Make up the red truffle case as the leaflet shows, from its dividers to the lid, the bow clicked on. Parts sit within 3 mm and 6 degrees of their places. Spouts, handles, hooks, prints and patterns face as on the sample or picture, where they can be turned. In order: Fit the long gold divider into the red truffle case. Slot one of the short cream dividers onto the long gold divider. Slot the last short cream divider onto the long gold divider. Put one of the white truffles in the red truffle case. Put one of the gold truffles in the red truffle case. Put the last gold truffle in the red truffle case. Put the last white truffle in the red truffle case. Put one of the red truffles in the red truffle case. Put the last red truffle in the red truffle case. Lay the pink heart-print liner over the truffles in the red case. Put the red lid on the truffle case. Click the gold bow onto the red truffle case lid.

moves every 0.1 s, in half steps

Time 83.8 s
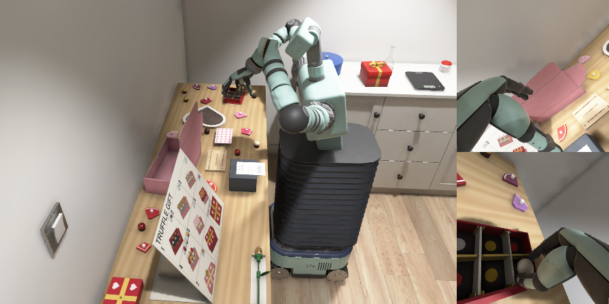C537 R518756737500600500446500584013t513521605i513555605m505537556e588673748 L511671570500600500600500495080t513510603i518411604m503410605e552655501

hold
Rt500503499i500497499
Rt500499500i500499500
Ri500501500
Rt500498500i500502500
Ri500502500
Rt500498500i500502500
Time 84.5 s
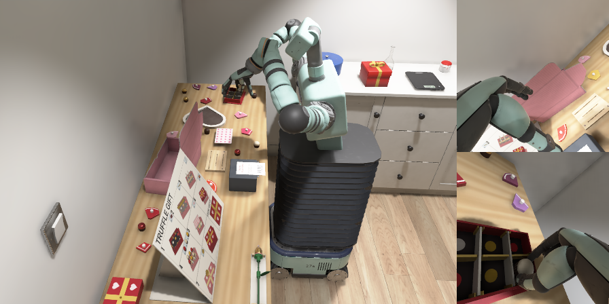C537 R518756737500600500446500584014t513520604i513557605m505537556e588673748 L511671570500600500600500495080t513510603i518411604m503410605e552655501

R502488500i500502500
R502470500t500498500
R492456497t500499500i500502500m500500502
R473450492500502502500t500501500i500501500m500500504
R449456483m500500505
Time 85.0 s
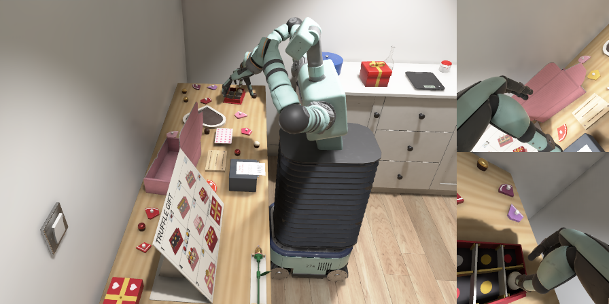C537 R514747735500600500447500585017t513518604i513559605m505536559e589671747 L511671570500600500600500495080t513510603i518411604m503410605e552655501

R420466477500504500500m500500504
R404476474500506500500m500500502
R400484473m500500502e405586494
R400488471500504502500e400570479
R398492469502504502500
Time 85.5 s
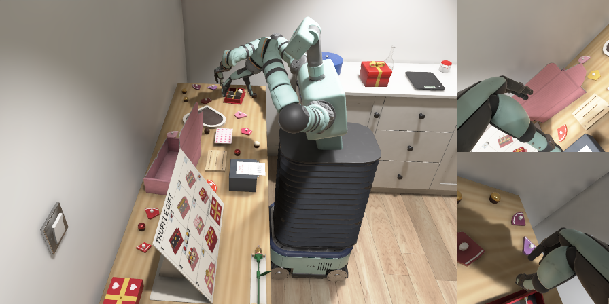C537 R487742728500600499450501587016t513519604i513559605m505536562e567691747 L511671570500600500600500495080t513510603i518411604m503410605e552654501

R398496471502504502500
R400500471502504502500
R400504471502504502500
R398508473500506502500
R402510475
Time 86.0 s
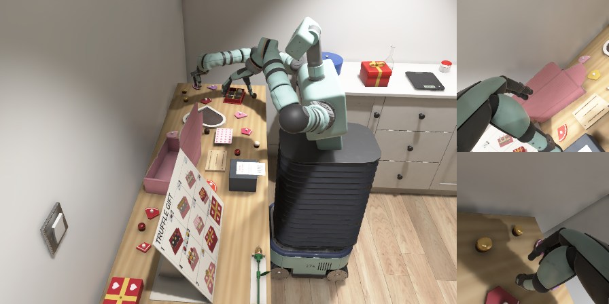C537 R459744721502600499454502589016t513519604i513559605m505536562e541703731 L511671570500600500600500495080t513510603i518411604m503410605e552654501

R410516476502504504500
R429518481
R453520487502502504500
R476516496
R494506500
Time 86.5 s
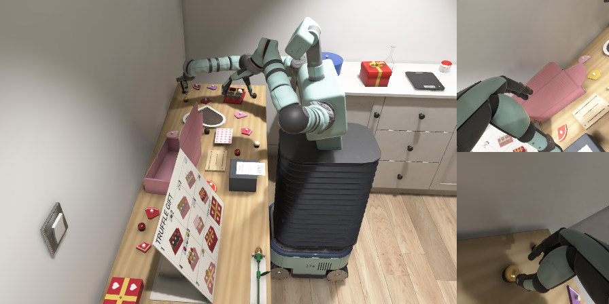C537 R444749717501600499456501590016t513519604i513559605m505536562e528706715 L511671570500600500600500495080t513510603i518411604m503410605e552654501

hold
hold
hold
hold
R504510500t500497500i500503500
R504524500t500495500i500505500
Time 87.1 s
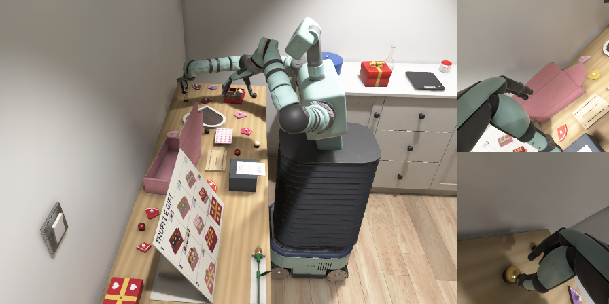C537 R444750717500600500456500590017t513519604i513560605m505536562e528707715 L511671570500600500600500495080t513510603i518411604m503410605e552654501

R504528500
R504526500
R504524500
R504518500
hold
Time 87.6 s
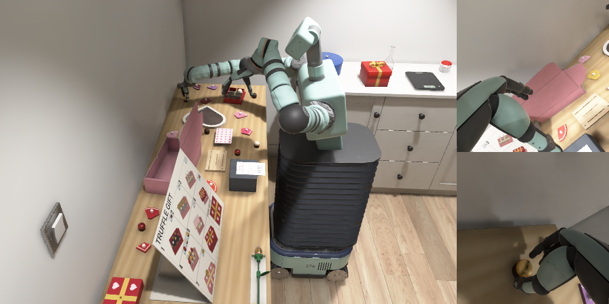C537 R444758717500600500456500590023t513514604i513564605m505536563e528710715 L511671570500600500600500495080t513510603i518411604m503410605e552654501

R504498500
hold
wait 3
Rt500506500i500495500
hold
Ri500495500
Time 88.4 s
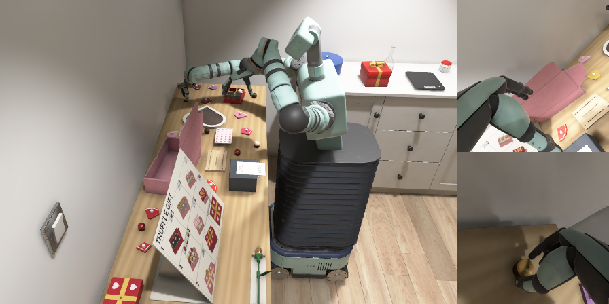C537 R444758717500600500456500590018t513518605i513561605m505536563e528710715 L511671570500600500600500495080t513510603i518411604m503410605e552654501

Rt500505500i500495500
Rt500504500i500495500
Rt500504500i500495500
Rt500501500i500498500
R502498500t500505499i500495499m500500498
R504488500m500500497
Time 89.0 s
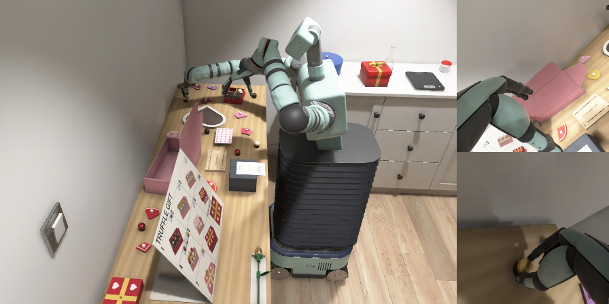C537 R444758717500600500456500590012t513522605i513557606m505536562e528710715 L511671570500600500600500495080t513510603i518411604m503410605e552654501

R504470500t501507498i501493498
R518454503m500500497
R545442507500498500500t500506499m500500497
R569444513500496500500e545476565
R585456516500496500500e557474572
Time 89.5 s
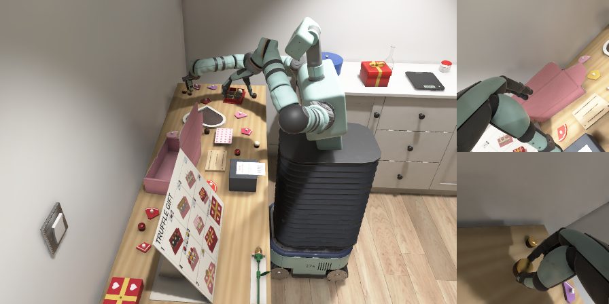C537 R453747718499600500455499589012t513522605i513556605m506536557e535706725 L511671570500600500600500495080t513510603i518411604m503410605e552654501

R596470520500496498500m500501498
R600478519500496498500
R602486519500494498500
R604492519500494496500
R604498519498496496500
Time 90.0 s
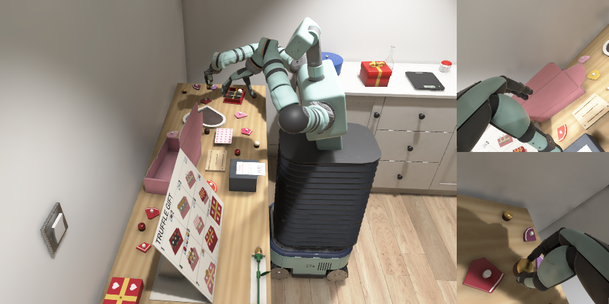C537 R479742724499600501450499587012t513522605i513556605m506537556e556698742 L511671570500600500600500495080t513510603i518411604m503410605e552655501

R602504519498496498500
R597510517500496498500
R591514516500496498500
R571518513498496498500
R547522509
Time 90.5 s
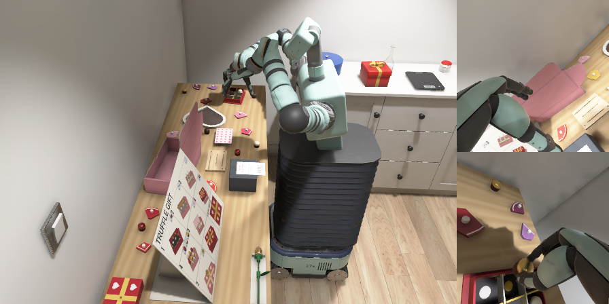C537 R503746728499600500446499584012t512522605i513556605m506537556e577685749 L511671570500600500600500495080t513510603i518411604m503410605e552655501

R524516504
R510506501500500498500
hold
hold
hold
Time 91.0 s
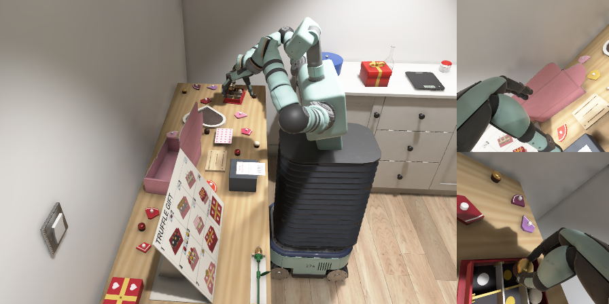C537 R506748729500600500446500584012t512522605i513556605m506537556e579683749 L511671570500600500600500495080t513510603i518411604m503410605e552655501

R502508498
R502520498
R502522500
R502520500
R502518500
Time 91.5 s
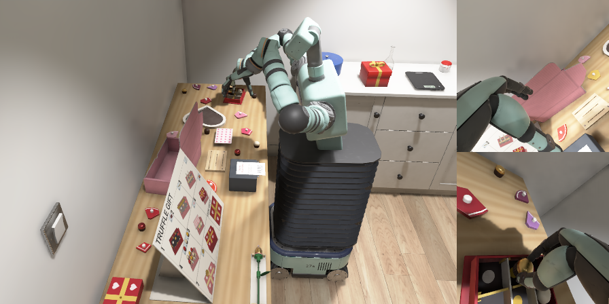C537 R506754729500600500446500584012t512522605i513556605m506537556e578686750 L511671570500600500600500495080t513510603i518411604m503410605e552655501

R504514498
R502506498
hold
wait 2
Rt500504499i500497499
Rt500501500i500499500
